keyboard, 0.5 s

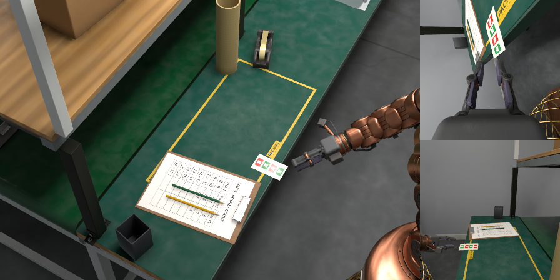R 263 1479 1025, -88 41 -24, 36 91 21, 24. Camera 1521, 0 80 60, 100 1 0

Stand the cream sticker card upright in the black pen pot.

> d1 f10 s1 k3 e1 j5
